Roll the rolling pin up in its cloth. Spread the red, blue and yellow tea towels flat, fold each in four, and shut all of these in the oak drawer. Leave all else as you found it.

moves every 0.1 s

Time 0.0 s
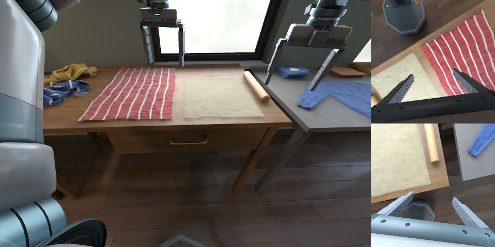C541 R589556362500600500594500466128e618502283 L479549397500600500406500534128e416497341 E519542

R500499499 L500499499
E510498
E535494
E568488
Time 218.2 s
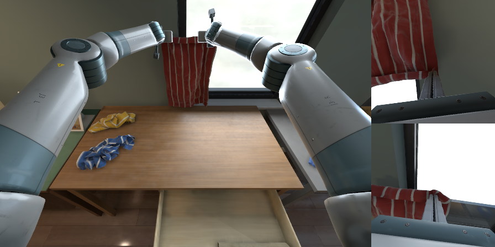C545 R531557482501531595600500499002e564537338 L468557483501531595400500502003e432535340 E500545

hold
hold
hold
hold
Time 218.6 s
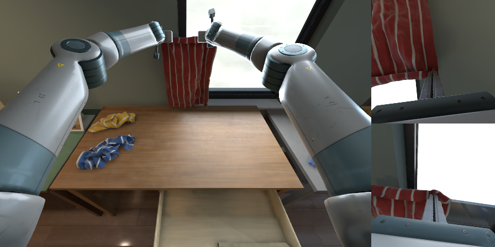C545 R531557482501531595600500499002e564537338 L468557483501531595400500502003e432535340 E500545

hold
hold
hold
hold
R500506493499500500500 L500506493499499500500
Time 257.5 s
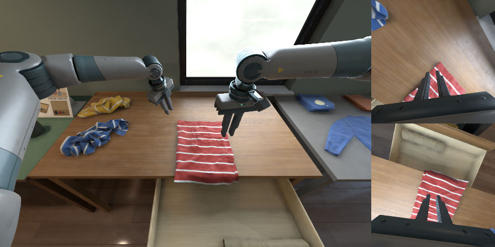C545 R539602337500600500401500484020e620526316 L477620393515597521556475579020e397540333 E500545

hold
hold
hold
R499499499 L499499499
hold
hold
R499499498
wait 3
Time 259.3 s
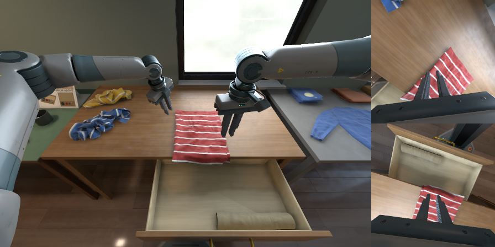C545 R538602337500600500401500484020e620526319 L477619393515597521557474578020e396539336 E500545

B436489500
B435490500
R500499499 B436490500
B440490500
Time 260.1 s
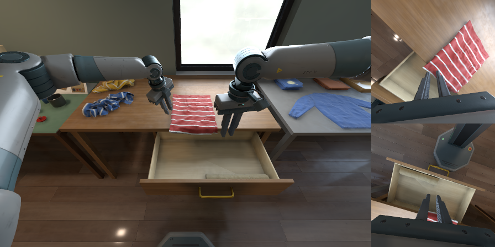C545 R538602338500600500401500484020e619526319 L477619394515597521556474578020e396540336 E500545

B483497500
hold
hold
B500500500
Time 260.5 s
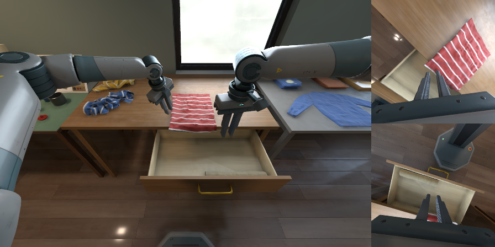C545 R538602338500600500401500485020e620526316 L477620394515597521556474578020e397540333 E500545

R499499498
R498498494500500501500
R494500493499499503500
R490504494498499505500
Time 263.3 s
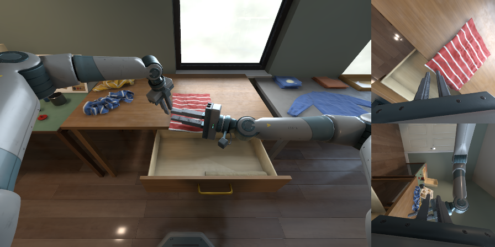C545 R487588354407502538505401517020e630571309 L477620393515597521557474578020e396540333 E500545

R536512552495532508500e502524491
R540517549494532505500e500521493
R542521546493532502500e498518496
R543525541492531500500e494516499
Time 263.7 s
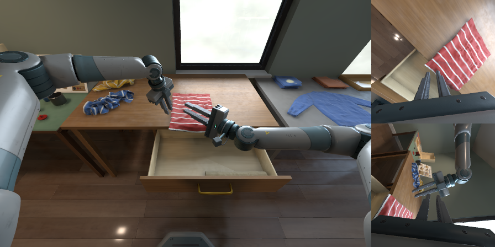C545 R501594371428501569517403520020e631578306 L477619393515597521557474578020e396540333 E500545

R542528536490530497500e493511503
R541531529489528494500e493510504
R539533522488525492500e490507506
R537534515487523490500e490506507
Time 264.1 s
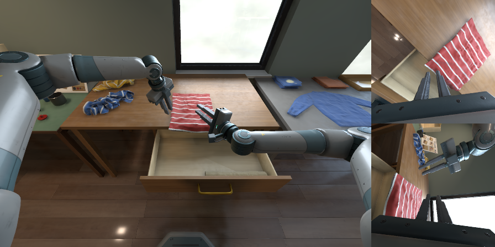C545 R515605381454516587518405527020e629582307 L477620393515597521557474578020e396540333 E500545

R535534509486521489500e489504509
R532533503486519488500e488503510
R529531498486516488500e488501510
R527529494487514488500e489501509
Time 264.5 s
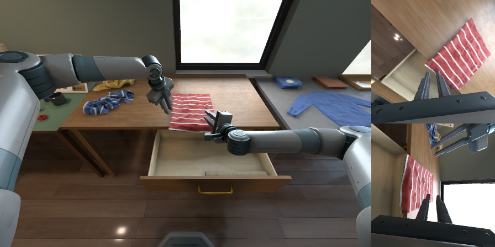C545 R527617382476535591513409539020e626583309 L477620393515597521557474578020e396540333 E500545

R525527491487512488500e490501508
R522524489488510488500e491500508
R519520489489508489500e492502506
R516517488490506490500
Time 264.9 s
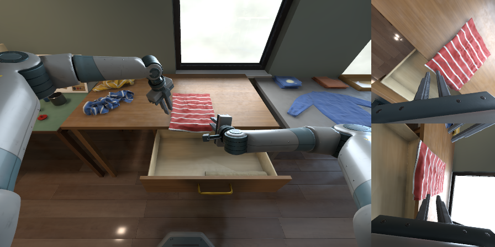C545 R534625379492550586506414550020e623583311 L477620393515597521557474578020e396539333 E500545

R514513489492505491500
R511510490494504493500
R508507493495503495500
R505504495497502497500
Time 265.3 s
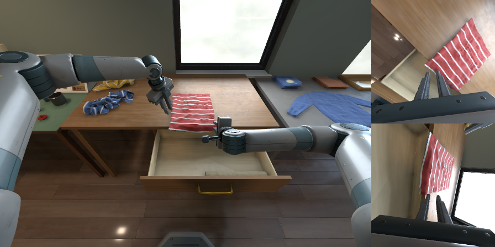C545 R538629376500557582501418557020e622583313 L477620393515597521557474578020e396540333 E500545

hold
hold
hold
R500501499501500500540 L500501497502498499540
R500503500501500500540 L500503495505496498540
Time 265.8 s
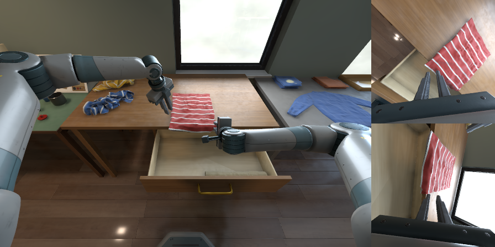C545 R538629376501557582501418557020e621583313 L477620393515597522556474579021e396540333 E500545

R500506501503500500540 L500507493508493497540
R499508502504500500540 L500510491511490496510
R499510503505500500540 L500513490513489494500
R499511504505500500540 L501515489514488494500
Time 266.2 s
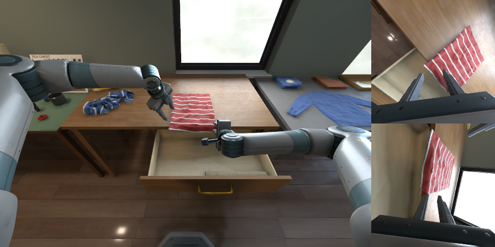C545 R538632377501554584501416554043e621586312 L477623391516593534546462580063e391541331 E500545

R499512504505500500518 L500516490514488494500
R499513504505500499500 L501517491514488494500
R500513504505500500500 L501518492515487493500
R499514504506500500500 L501519493515487493500
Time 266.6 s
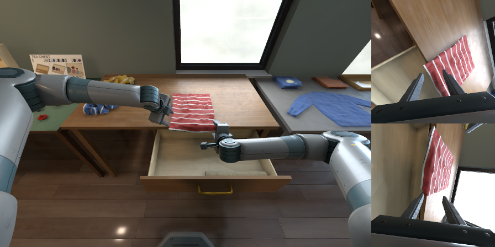C545 R538637379501549587501413549061e620590311 L477629388517584552531446578063e388549330 E500545

R499515505506500500500 L501520495515487493500
R499515504505500500500 L501520497515488494500
R499516505505500500500 L501521498516489495500e508541500
R499516505505500500500 L501522499517491496500
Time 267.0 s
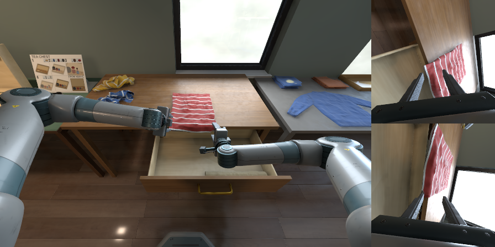C545 R538643381501543590501410543061e619595309 L477637387514572568515431570063e388563329 E500545

R499517506505500500500 L502523499518492497500
R500517506505500500500 L502524500519493498500
R500519506505500500500e494511498 L503526500519493498500
R499519507505500500500 L504527500520493498500
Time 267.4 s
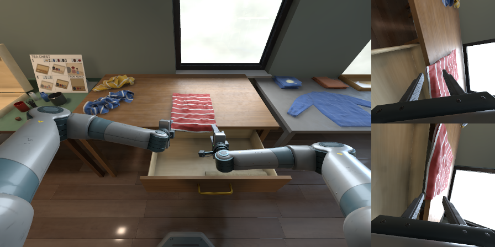C545 R538649383502538593501407538061e617600308 L478645387509556583507417555063e392579328 E500545

R499519507505500500500 L504528500519493498500
R499519507505500500500 L505527499518494498500e525546492
R500516505 L504523499515495499500e523537493
R499512504503499500500 L503517499512496499500e519527495
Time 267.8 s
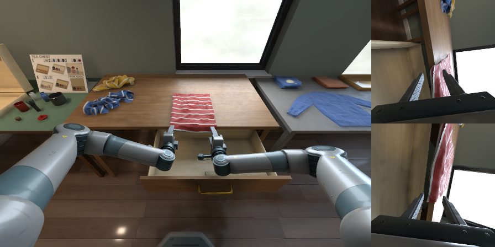C545 R538656386502533595501405533061e615604307 L480655388503537593501407537063e400595325 E500545

L502510499e512517496
hold
hold
hold
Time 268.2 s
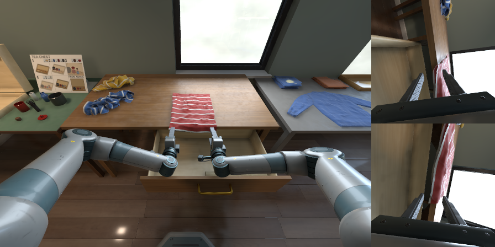C545 R537658386501531595500405531061e614606306 L480658388501531595500405531063e403600324 E500545

R501501504 L497501503
R501503509 L494503509
R502504517 L492504517
R502504523 L492504523
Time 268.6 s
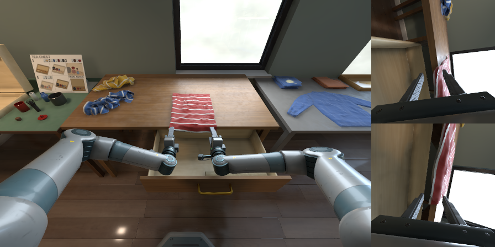C545 R538659389501531595500405531061e613606307 L479659391501531595500405531063e402599324 E500545

R501502527 L494503527
R501501528e491495511 L497501528e505493506
R500500524 L499499525e507493507
R500499519 L500498519
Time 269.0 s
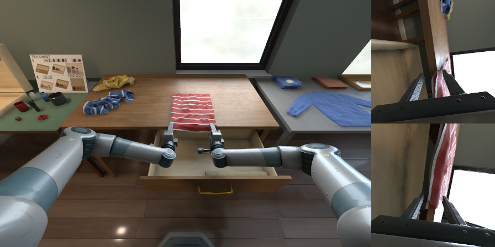C545 R538660399501531595500405531061e611604310 L477660400501531595500405531063e403597326 E500545

R500499511 L499499511
L500499504
hold
hold
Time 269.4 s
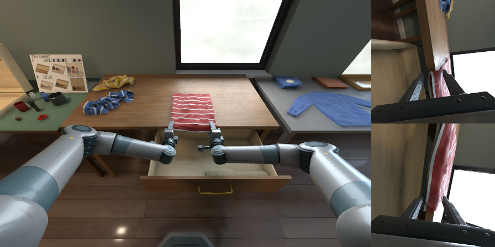C545 R538660402501531595500405531061e610603311 L477660403501531595500405531063e404597326 E500545

hold
R500497499 L499497499
R500494498 L499494498
R500491497 L499491497
R500488495 L500488495
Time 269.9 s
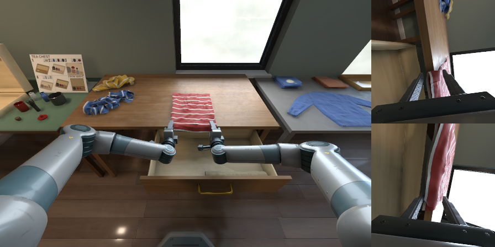C545 R539658401501531595500405531061e611603311 L477658403501531595500405531063e403596326 E500545

R499487494 L500487494
R499486493 L500486493
R499486494 L500487494
R499486494 L500487494
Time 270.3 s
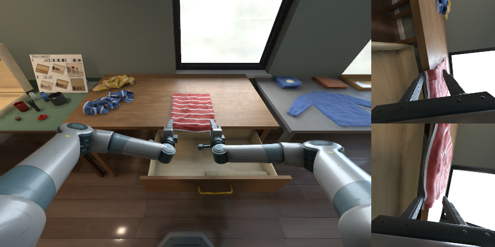C545 R538654399501531595500405531061e612601310 L477654401502531595500405531063e402594326 E500545

R500488496 L500489496
R500491497 L500491496
hold
hold
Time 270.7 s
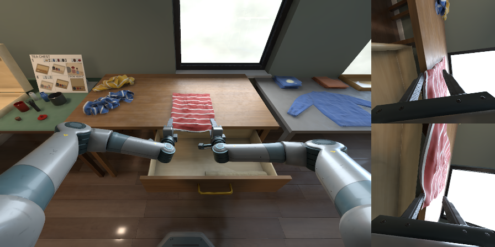C545 R538651399501531595500405531061e613600310 L477651400501531595500405531063e401593327 E500545

hold
R500502498500500500460 L499502499500500500460e503499501
R500506498500500500460 L500506499500500500460
R500510498500500500460 L500510499500500500460
R500511499500500500468 L500511499500500500476
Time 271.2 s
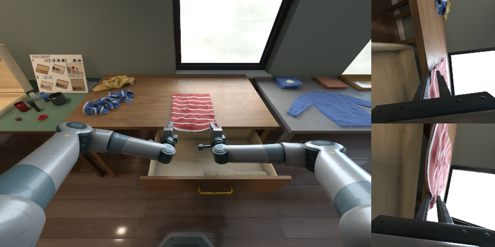C545 R538653399501531595500405531021e613601310 L477654400501531595500405531016e401594327 E500545

L499508499
R499503499
Re497499503
L500499499
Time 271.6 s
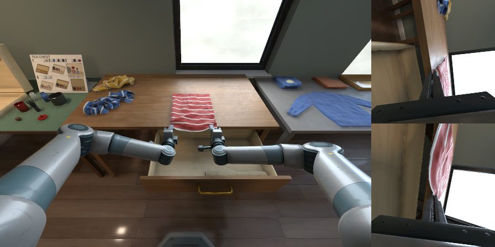C545 R538656398501531595500405531003e612602310 L477656400501531595500405531003e402595326 E500545

hold
R500499499
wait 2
R500491500498500500500 L500492499498500500500
R500483500494500500500 L499483500494500500500
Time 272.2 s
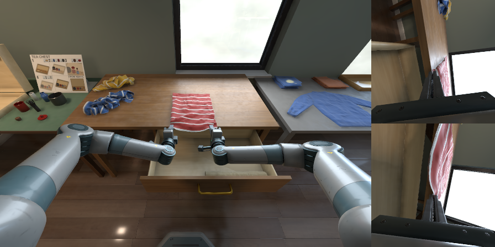C545 R538655398501532595500405532003e613601310 L477655400501532595500405532003e402595326 E500545

R501470502490501500500 L499471502490500500500e491468510
R501462503486501500500 L498462502486500500500
R500455503485500500500e507455517 L499454504485500500500
R499451504485500500500e506451518 L500451504485500500500
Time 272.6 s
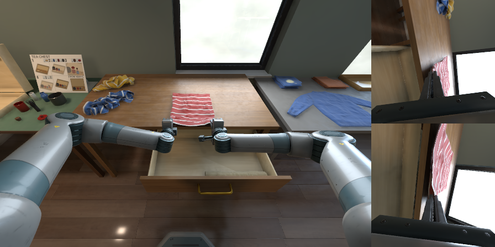C545 R539644400502545589501411545003e616590314 L477644401501545589500411545003e398582330 E500545

R499449506486500500500e504450517 L500449506486500500500
R499449507487500500500 L500449507487500500500
R500448508488500500500 L500448508488500500500
R499449508488500500500 L500449508488500500500
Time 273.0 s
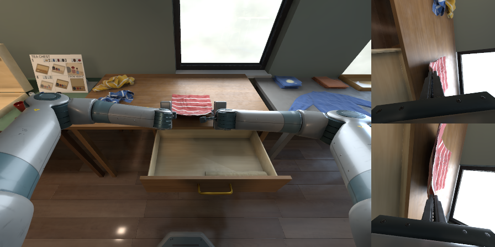C545 R539626402501558581501419558003e617574319 L477627403501558581500419558003e396566332 E500545

R499448509488500500500 L500448508488500500500e500454504
R499448508488500500500e495473508 L499448508488500500500e503454503
R499448508489500500500e492457509 L499448508489500500500e504457501
R499448507490500500500 L499448507491500500500e505461501
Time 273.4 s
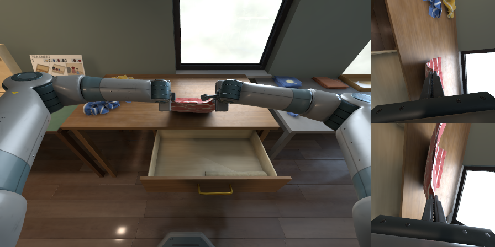C545 R539609405501569572501428569003e616561322 L477609407501569572501428569003e396550333 E500545

R498446507493500500500 L498447507492500500500
R497447506493500500500 L496446507494500500500
R495447506494500500500 L495446506494500500500
R494446506494500500500 L494447506495500500500
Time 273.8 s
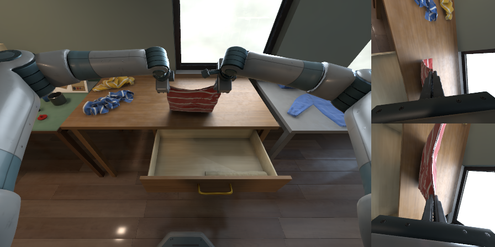C545 R538591408501575566501434575003e612546325 L476591409501575566501434575003e396537333 E500545

R493447506495500500500 L493447506495500500500
R492447505495500500500 L492447506495500500500
R492449505495500500500 L492448505495500500500e507470496
R492451504495500500500 L492451504495500500500e509473497
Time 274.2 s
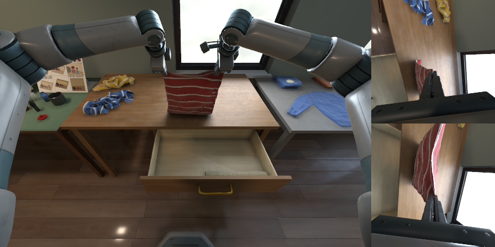C545 R535573411501579561501439579003e607536327 L474573412501579561501439579003e398528331 E500545

R493459503496500500500 L492459503496500500500e509478498
R495469502497500499500 L494469502497500500500
R497482501 L496482501
L498491500
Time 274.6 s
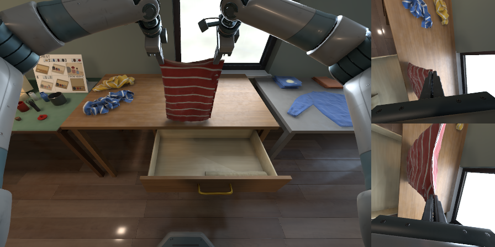C545 R533561412501582557501443582003e601529328 L472562413501582558501442582003e399521330 E500545

hold
R500498499
hold
hold
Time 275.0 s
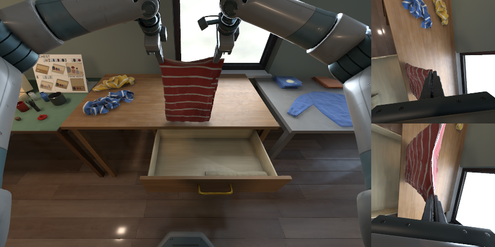C545 R533561412501582557501443582003e601528328 L471561413501582558501442582003e399521330 E500545

R500499498
hold
L500499498499500500500
hold
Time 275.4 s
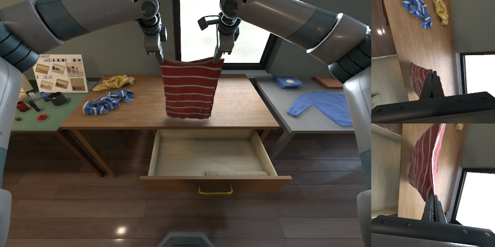C545 R533561412501582557501443582003e601528328 L471561413501582557501443582003e399521330 E500545

hold
hold
hold
L500499499
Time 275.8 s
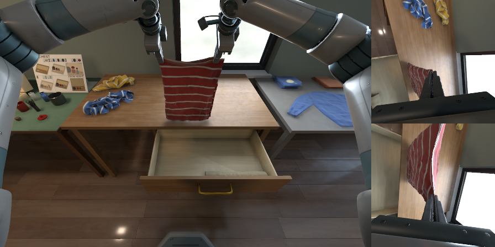C545 R533561412501582557501443582003e601528328 L471561413501582557501443582003e400521330 E500545

hold
hold
hold
hold
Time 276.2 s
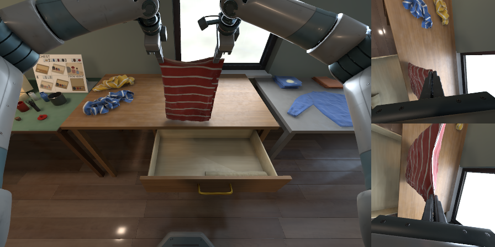C545 R533561412501582557501443582003e601528328 L472561413501582557501443582003e400521330 E500545

hold
hold
hold
hold
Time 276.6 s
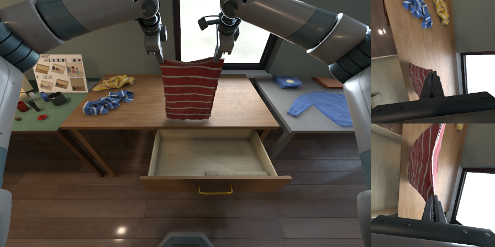C545 R533561412501582557501443582003e601528328 L472561413501582557501443582003e400521330 E500545

hold
hold
hold
hold
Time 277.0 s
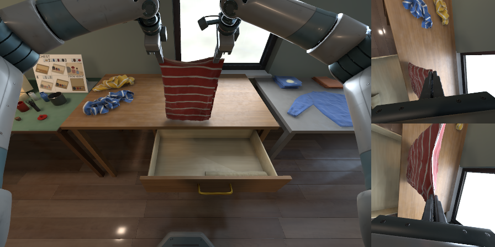C545 R533561412501582557501443582003e601528328 L472561413501582557501443582003e400521330 E500545

hold
hold
hold
hold
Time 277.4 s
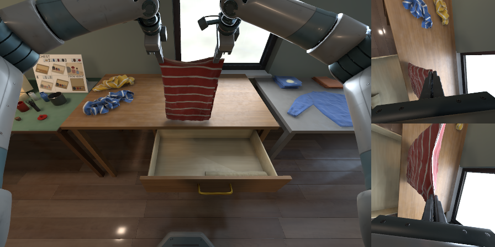C545 R533561412501582557501443582003e601528328 L472561413501582557501443582003e400521330 E500545

hold
hold
hold
hold
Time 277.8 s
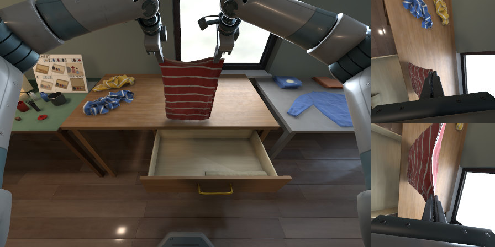C545 R533561412501582557501443582003e601528328 L472561413501582557501443582003e400521330 E500545

hold
hold
hold
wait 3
R499499495499500500500 L499499495
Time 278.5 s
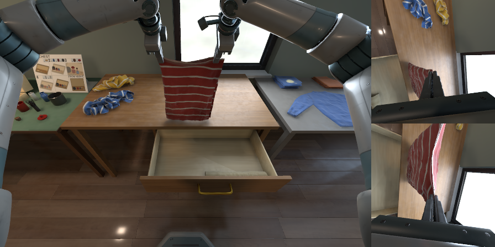C545 R533561412501582557501443582003e601528328 L472561413501582557501443582003e400521330 E500545

R498499490 L497498490
R496498484498500500500e500496499 L496498484499500500500
R495498479498500500500 L494498478497500500500
R493498472497500500500 L492498472496500500500
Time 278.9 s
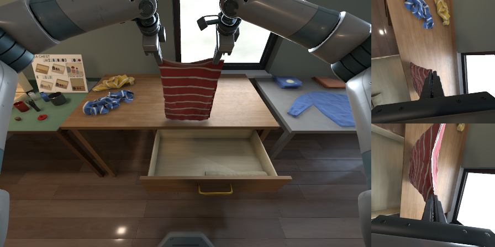C545 R532561408501583556501444583003e602527327 L470561409501583556501444583003e397520329 E500545

R493498467496500500500 L491499467496500500500
R491498461495500500500 L490499462495500500500
R490499457494500500500 L489499457494500500500
R489500453494500500500 L489499453494500500500e482496489
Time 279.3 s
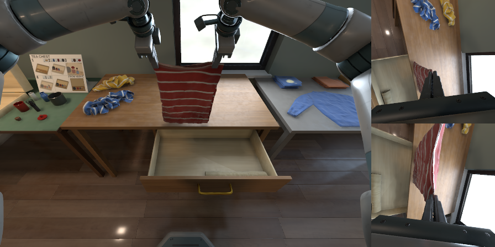C545 R529560396501585552501448585003e603526326 L467561397501585552501448585003e391520326 E500545

R489500452494500500500 L489500452494500501500e482494488
R490501452494500500500 L489502452494500501500
R490503452493500500500 L490504452493500500500
R490508453493500500500e498497500 L489508453493500500500
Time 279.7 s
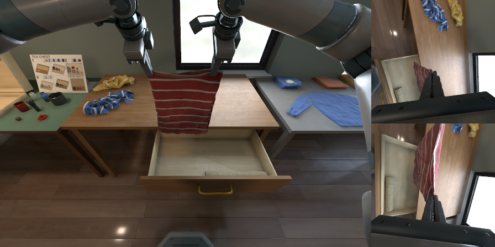C545 R525561380501588547501453588003e603524326 L463562381501588547501453588003e384518321 E500545

R490513454493500500500e497499501 L489512454493500500500
R490518456493500500500e497502502 L490517456493500500500
R491521457493500500500 L491521457493500500500
R492524459494500500500 L492525459493500500500
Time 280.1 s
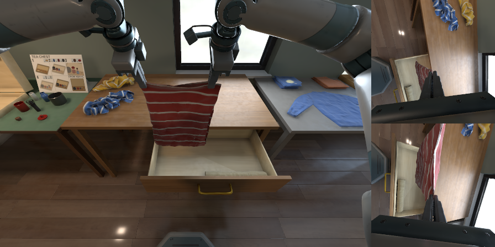C545 R522567365501592540501460592003e603524326 L459567366501592540501460592003e378520318 E500545

R493527460494500500500e497504502 L493527460494500500500
R494530462494500500500e498499500 L494530462494500500500
R495532464493500500500e498502501 L495532464493500501500
R497535468494500500500e500510503 L497535468494500501500
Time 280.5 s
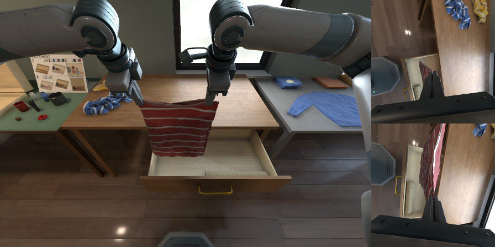C545 R519577352501594534501466594003e603525327 L457577353501594534501466594003e373524316 E500545

R499538472494500500500 L499538472495500500500
R501541477 L500541477496500500500
R501542480496500500500 L500542480496500500500e497521503
R500539484 L501539484497500500500
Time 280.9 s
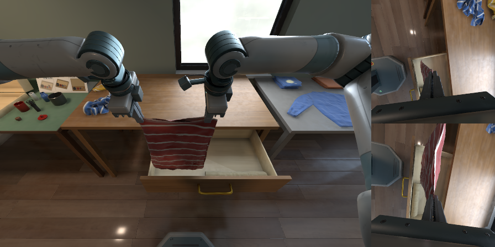C545 R519591344501596529501471596003e603532328 L456591345501596529501471596003e372531317 E500545

R500535487498500500500 L501535487498500500500
R501530490498500500500 L501529491498500500500
R501525493 L500525493
R501520495 L500519495
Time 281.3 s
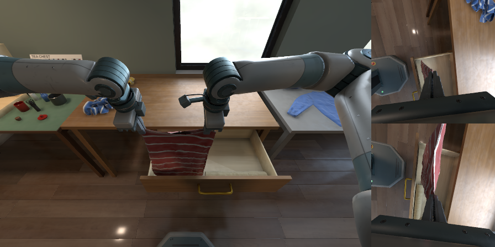C545 R519602340501596526501474596003e603539330 L456603342500597526502474597003e372536318 E500545

R500514497499500500500 L500514497
R500508498 L501508498
hold
hold
